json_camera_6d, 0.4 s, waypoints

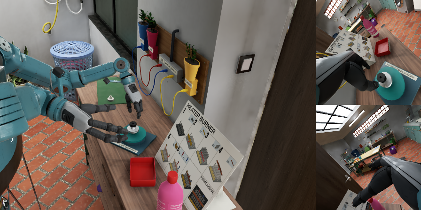R -106 38 722, 89 5 46, 36 54 -76, 96, tips 15 -12 123, 21 106 124, 4 106 125. L -107 37 1264, -2 84 54, -65 -42 64, 30, tips 15 -16 124, 16 -77 126, 6 -43 75. Base. Camera 877, 5 -84 -54
{"right": {"position": [-0.106, 0.038, 0.722], "rotation": [0.288, -0.839, -0.462, 0.359, 0.542, -0.760], "gripper": 0.096, "thumb": [0.015, -0.012, 0.123], "index": [0.021, 0.106, 0.124], "middle": [0.004, 0.106, 0.125]}, "left": {"position": [-0.107, 0.037, 1.264], "rotation": [-0.764, 0.334, -0.553, -0.645, -0.423, 0.636], "gripper": 0.030, "thumb": [0.015, -0.016, 0.124], "index": [0.016, -0.077, 0.126], "middle": [0.006, -0.043, 0.075]}, "base": [0.000, 0.000, 0.000]}

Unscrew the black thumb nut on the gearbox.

{"right": {"position": [-0.106, 0.038, 0.722], "rotation": [0.288, -0.839, -0.462, 0.359, 0.542, -0.760], "gripper": 0.096, "thumb": [0.015, -0.012, 0.123], "index": [0.021, 0.106, 0.124], "middle": [0.004, 0.106, 0.125]}, "left": {"position": [-0.104, 0.049, 1.271], "rotation": [-0.793, 0.295, -0.534, -0.608, -0.452, 0.653], "gripper": 0.030, "thumb": [0.015, -0.016, 0.124], "index": [0.015, -0.077, 0.125], "middle": [0.006, -0.043, 0.074]}, "base": [0.000, 0.000, 0.000]}
